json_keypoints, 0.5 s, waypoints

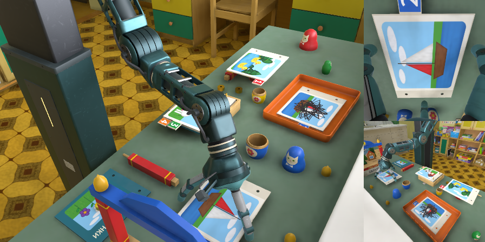R -89 -514 24, 0 1 -100, 50 86 1, 148, tips 0 -103 140, 89 51 140, -90 52 141. Base. Camera -512 -761 670, 60 50 -63, 60 -80 -7
{"arm": {"points": [-88.7, -514.8, 144.5, -130.8, -586.5, 24.0, -46.3, -441.5, 25.0], "thumb": [0.0, -103.5, 139.9], "index": [89.2, 51.5, 140.3], "middle": [-89.8, 51.8, 140.5]}, "base": [0.0, 0.0, 0.000]}

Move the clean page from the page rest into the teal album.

{"arm": {"points": [-89.2, -513.7, 141.1, -131.4, -586.4, 21.2, -45.9, -442.0, 21.0], "thumb": [0.0, -90.5, 148.9], "index": [79.2, 45.5, 148.3], "middle": [-80.8, 46.8, 146.5]}, "base": [0.2, 0.0, 0.000]}
